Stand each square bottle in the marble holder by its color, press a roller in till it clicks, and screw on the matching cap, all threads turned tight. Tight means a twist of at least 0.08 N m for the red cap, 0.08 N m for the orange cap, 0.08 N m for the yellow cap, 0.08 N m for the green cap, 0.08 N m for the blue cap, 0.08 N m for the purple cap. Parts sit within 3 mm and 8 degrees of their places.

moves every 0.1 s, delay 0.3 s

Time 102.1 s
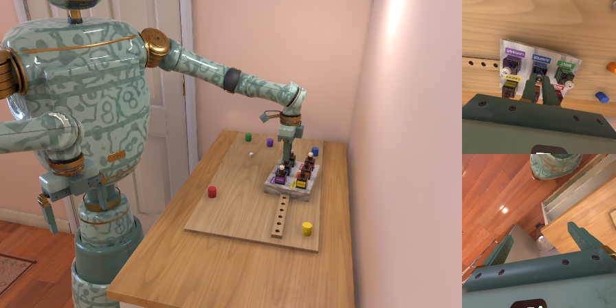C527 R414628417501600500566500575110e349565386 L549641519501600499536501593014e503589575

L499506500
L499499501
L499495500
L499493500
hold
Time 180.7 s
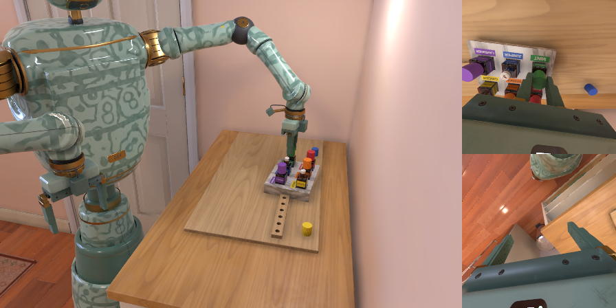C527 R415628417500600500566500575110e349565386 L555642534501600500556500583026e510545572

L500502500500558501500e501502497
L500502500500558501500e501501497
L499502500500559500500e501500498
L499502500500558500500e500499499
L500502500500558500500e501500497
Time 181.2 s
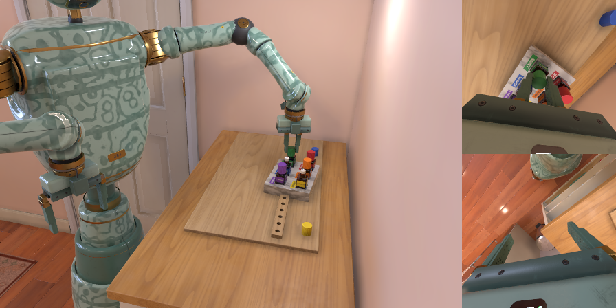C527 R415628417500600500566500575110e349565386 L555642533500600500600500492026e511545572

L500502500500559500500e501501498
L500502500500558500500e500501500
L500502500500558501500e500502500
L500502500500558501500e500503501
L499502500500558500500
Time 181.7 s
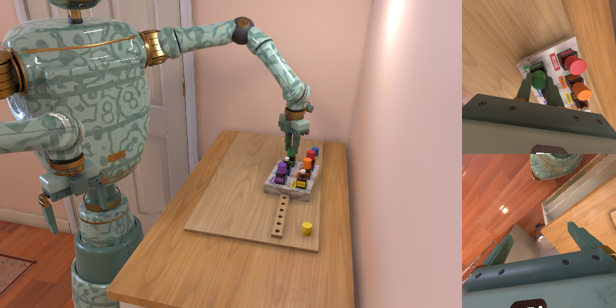C527 R415628417500600500566500575110e349565386 L555642533500600500541500409026e511545572

L499502500500558500500
L500502500500545500500e500506503
L500502500500523501500
hold
L499502500500501500500
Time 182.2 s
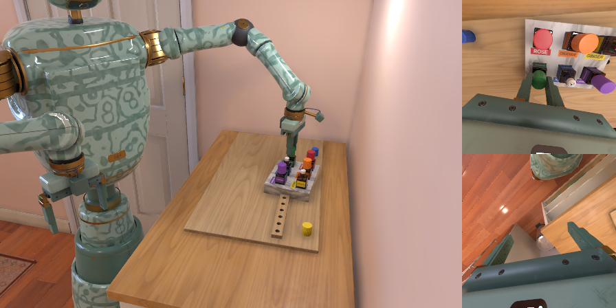C527 R415628417500600500566500575110e349565386 L555642533500600500441500419026e510547574

hold
hold
L500502500500499500510
hold
hold
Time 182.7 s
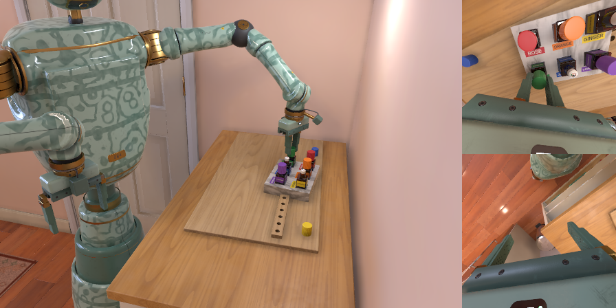C527 R415628417500600500566500575110e349565386 L555642533500600500425500434026e510547574

hold
L499499500500487500500
L499497500500464500500
L500497500500448500500
L500498500500442500500
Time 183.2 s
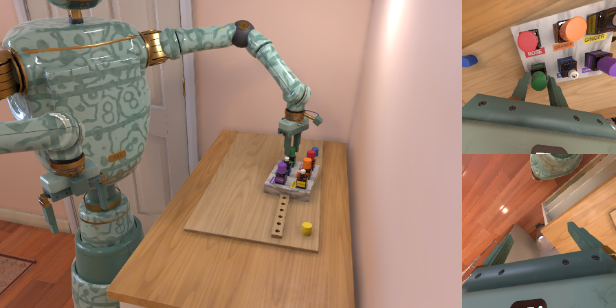C527 R415628417500600500566500575110e349565386 L555643533500600500425500433036e510548574

L500499500500440499500e501489488
L500499500500440499500
L499500500500441499500e501488483
L500500500500441500500
L500499500500440500500e500493489
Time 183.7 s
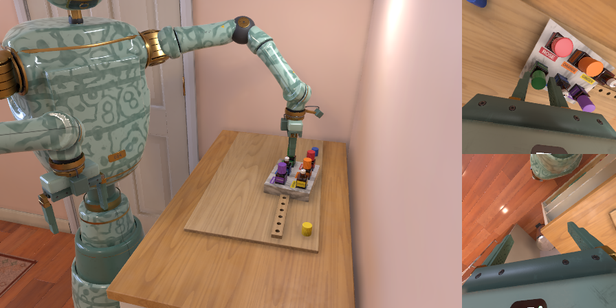C527 R415628417500600500566500575110e349564386 L555642533500600500504500400036e511543570

L500499500500441500500e500498496
L499500501500442500500e500500500
L500500501500441500500e500501501
L500499500500441499500e500500501
L499500500500441500500e500501501
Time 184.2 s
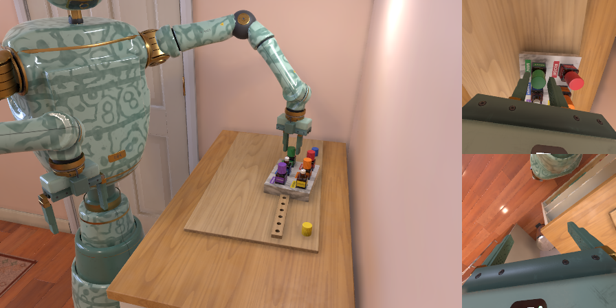C527 R415628416500600500566500575110e349565386 L555642533500600500590500456036e511539564

L499499500500441500500e500501502
L500499501500440500500e500501502
L500500501500440500500e500499498
L500500500500441499500e500499498
L499500500500440499500e500499499
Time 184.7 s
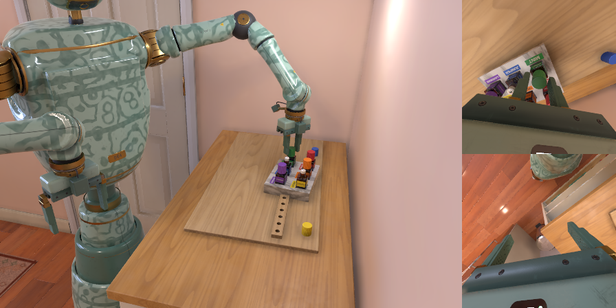C527 R415628416500600500566500575110e349565386 L555642533500600500574500567036e511539565

L499499500500440500500e500500500
L500499500500454500487
L500500500500477500500e499499500
hold
hold
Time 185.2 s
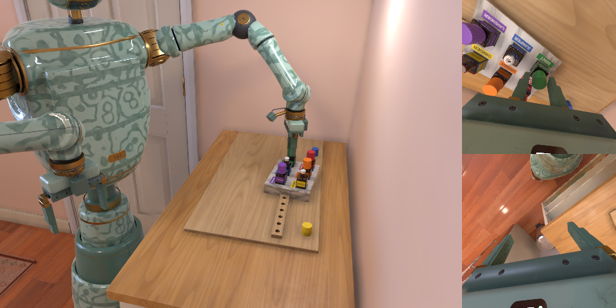C527 R415628416500600500566500575110e349565386 L555642533500600500486500599036e511539564

L499500500500513500496
L499500500500535500500
L499501500500551501500
L500501501500557501500
L500501501500558501500
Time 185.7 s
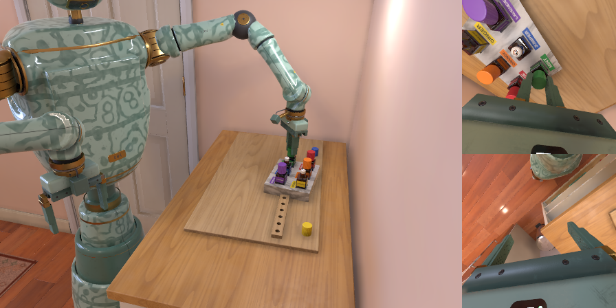C527 R415628417500600500566500575110e349565386 L555642533500600500472500596026e511539564

L499501501500558501500
L499501500500557500500e500504504
L500501500500557500500e500501500
L500501500500558500500e501501498
L500501500500558501500e500501499
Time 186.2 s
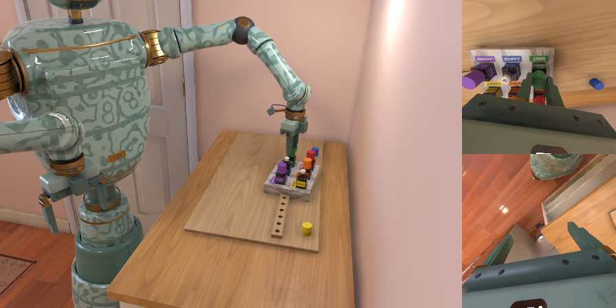C527 R415628417500600500566500575110e349565386 L555643533500600500566500575026e511545571

L500501500500558500500e501500498
L500501500500558500500
L500501500500558500500e500501500
L500501501500558500500e500498498
L500501500500558500500e500498498
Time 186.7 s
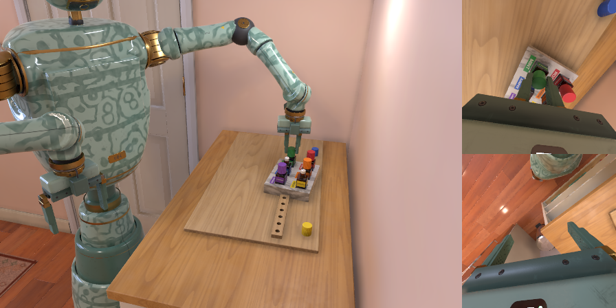C527 R415628417500600500566500575110e349565386 L555643533500600500598500480026e511545572

L500501500501558500500e500500499
L500501500500558500500e501501498
L500501500500558500500e500499499
L500501500500558500500e500500500
L500501500500558500500
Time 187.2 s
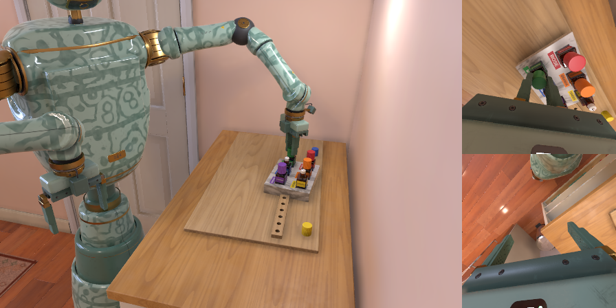C527 R415628417500600500566500575110e349565386 L555643533500600500531500405026e511545572

L500501500500545500500
L500501500500524500500
hold
hold
L500500500500506500500
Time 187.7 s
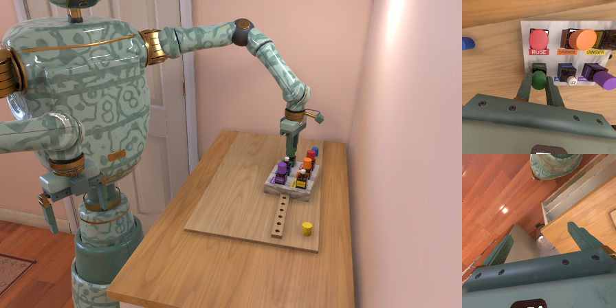C527 R415628417500600500566500575110e349564386 L555643533500600500435500424026e511547573

L500500500500511500500
hold
L499500501501503500500
hold
hold
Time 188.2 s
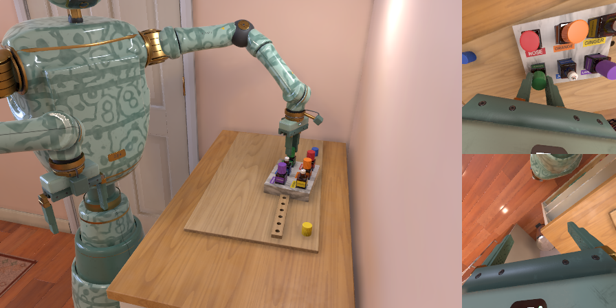C527 R415628417500600500566500575110e349564386 L555643533500600500428500431026e511547573

L499500501500501500510
hold
hold
hold
L500494500
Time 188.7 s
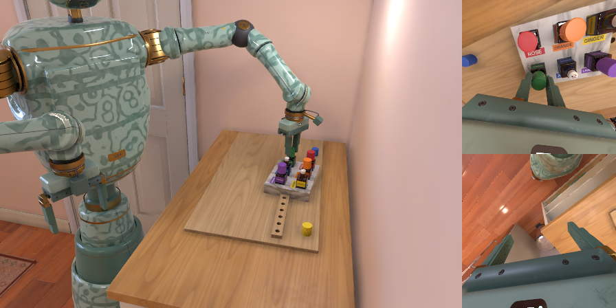C527 R415628416500600500566500575110e349564386 L555643533500600500426500433036e510547574

L500484500
L500476500
L499473500
L499476500
L500482500
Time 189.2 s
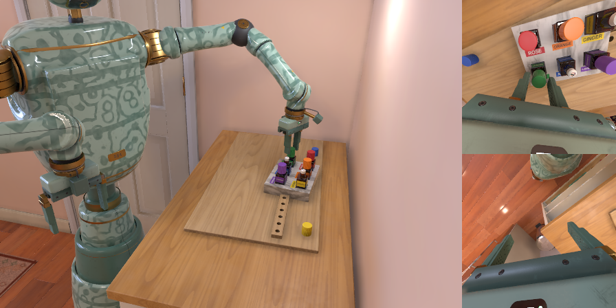C527 R415628416500600500566500575110e349564386 L555640533500600500425500433036e510546575

L500488500
hold
hold
hold
hold
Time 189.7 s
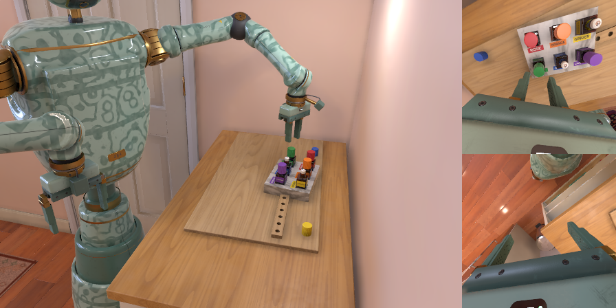C527 R415628417500600500566500575110e349564386 L555630533500600500425500433036e508541578

B499501496
B498503486
B496505471
B494508456
B492511444
B491513435
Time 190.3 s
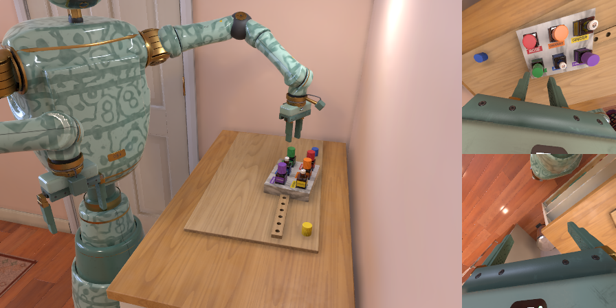C527 R412628417500600500568500573110e344564389 L556629530500600500424500435036e511541574

B491514429
B491515427
B491514428
B491513433
B492511443
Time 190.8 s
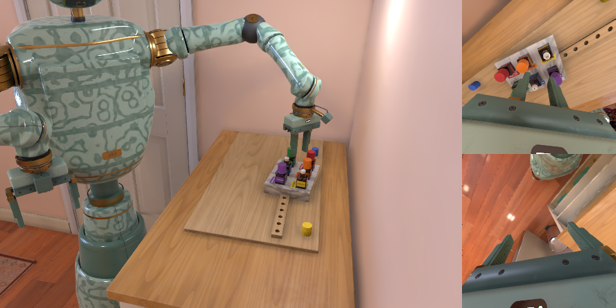C527 R393628420500600500581500558110e323564405 L556629503500600500412500452036e520541557

B494509454
B496506467
B498503483
hold
hold
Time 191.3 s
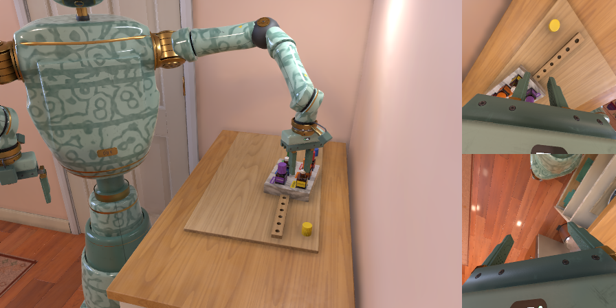C527 R373628429500600500592500538110e301564430 L550629473500600500404500473036e528541533

L501500503 B500500500
L507500519500497500500
L513500537500493500500
L519499551500489500500
L521500557500487500503
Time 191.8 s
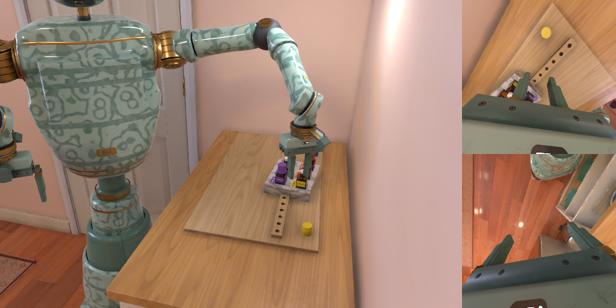C527 R370628430500600500594500535110e298564434 L549629469500600500403500476036e529542532

L522501560500485500500
L521501559501483500500
L520501558501481500500e484563554
L521502559501480500500
L523501562501480500500
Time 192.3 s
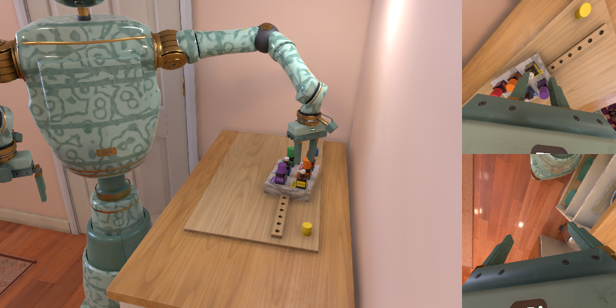C527 R370628430500600500594500535110e298564434 L558629494500600499410500457039e529550556

L523501561501480500500
L523503560502479500500
L522508559502479500500
L522517558501480499500
L520525555501482499500
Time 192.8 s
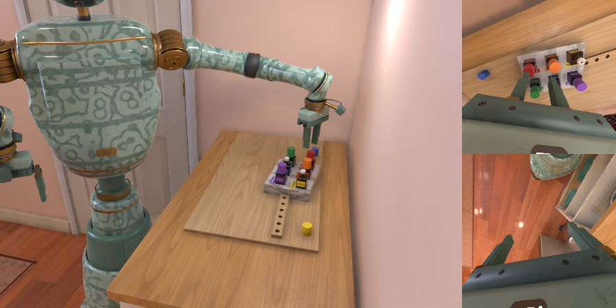C527 R370628430500600500594500535110e298564434 L570630525500600499430499429039e519576578

L520530552501483500500
L519531551501485500500
L518530546501488499500
L514526537501491499500
L509518523501494499500
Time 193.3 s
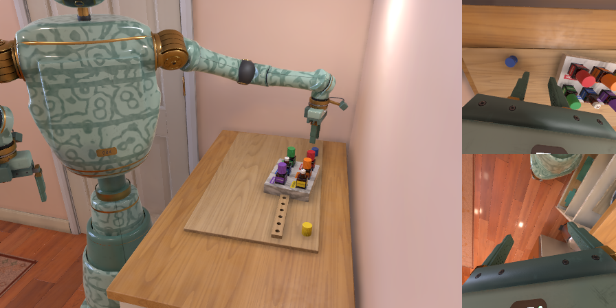C527 R370628430500600500594500535110e298564434 L580640554499600499458499409039e514584582

L505510510
hold
L501500501
hold
hold
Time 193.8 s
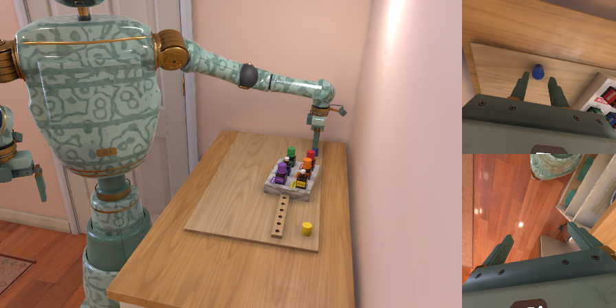C527 R370628430500600500594500535110e298564434 L586653569499600500472499404039e515586578

hold
hold
L501509501
L501517501
L501517500
L501512500
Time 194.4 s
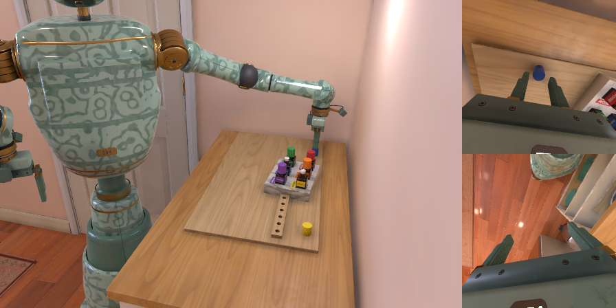C527 R370628430500600500594500535110e298564434 L586653570500600500472500404039e515586578

L500506500
hold
hold
L500499500500500499485
hold
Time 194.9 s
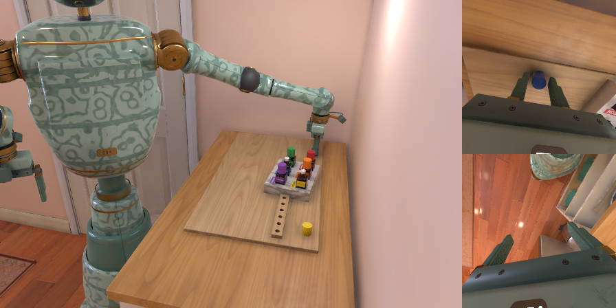C527 R370628430500600500594500535110e298564434 L586660570499600500472500404039e516588574

hold
L500500501500500500496
hold
hold
hold
hold
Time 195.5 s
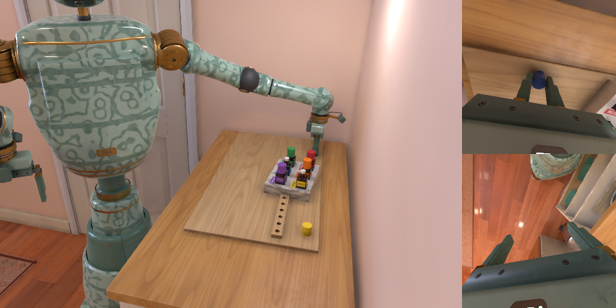C527 R370628430500600500594500535110e298564434 L586660570500600500472500404026e516588575

hold
hold
hold
L500500501
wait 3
L497486496500484500500
L494473492500467500500
L488469486500456500500
L484473480499452500500
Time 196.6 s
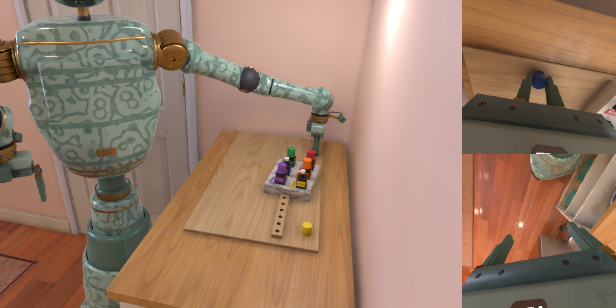C527 R371628430500600500594500535110e298564434 L586658569500600500480500402026e515588576

L482476476500449500500e494490517
L482477476500448501500
L481477475499448501500
L481477475499448500500
L481478475500448500500
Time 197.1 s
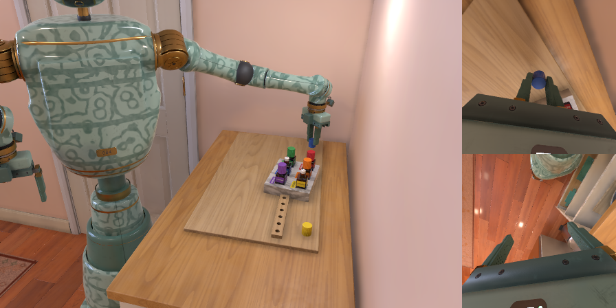C527 R370628430500600500594500535110e298564434 L580645560501600501554500416026e512585585

L482478475500448501500e501491503
L481478474499448501500e501500499
L481479473499448500500e501499499
L480484473500448500500e503498497
L479489472500449501500e505497495
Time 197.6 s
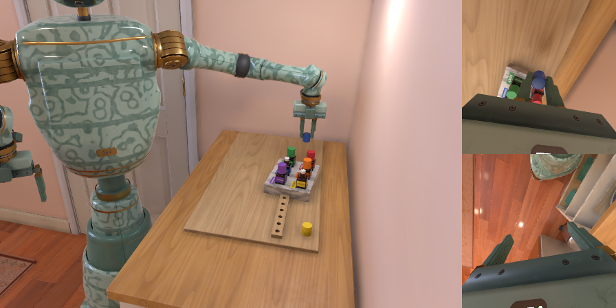C527 R370628430500600500594500535110e298564434 L570633548500600500600500495026e511579589

L478494470500449501500e506496494
L477498469500448500500e506496494
L477500469499448500500e507494493
L478503471499449500500e508494491
L481510475500449500500e506500491
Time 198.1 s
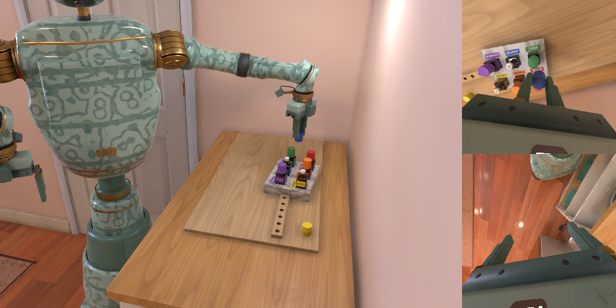C527 R370628430500600500594500535110e298564434 L559627533500600501563499578026e512578588

L485518480500452500500
L492517488499465500500
L497511496499480500500
L499505500499491500500
hold
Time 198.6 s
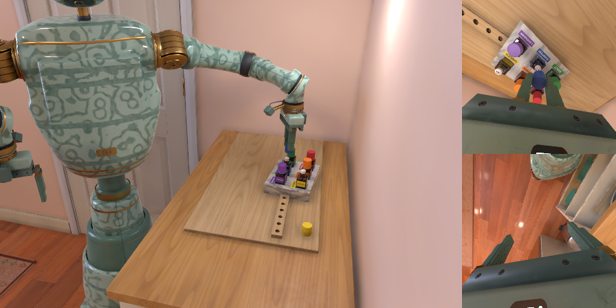C527 R370628430500600500594500535110e298564434 L550632519500600501479499598026e516576584

hold
hold
L500505500
L499510501500496500500
L499511501500478499500
L499510500500457499500
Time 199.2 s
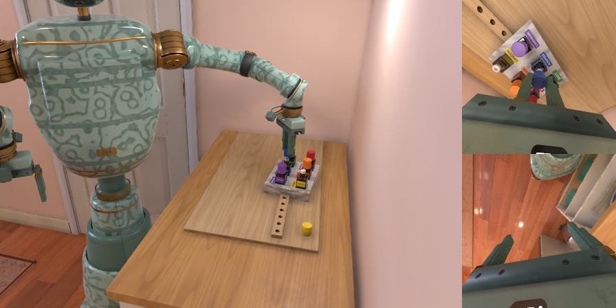C527 R370628430500600500594500535110e298564434 L549634519500600500467500594026e516576583

L500507499500447500500
L500504500500449500500
L500503500500468500500
L500501500500487500500
hold
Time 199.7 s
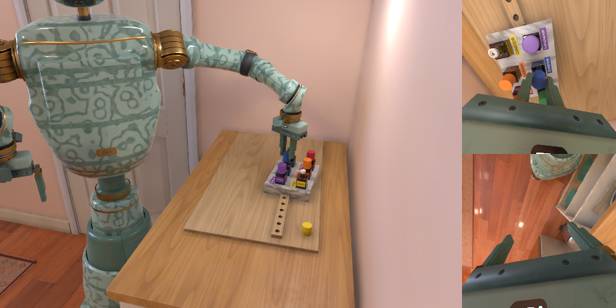C527 R370628430500600500594500535110e298564434 L549639519500600500425500566026e517575583

hold
L500502500500524500507
L500505501500548500500
L500504501500557500500
L500503501500558500500
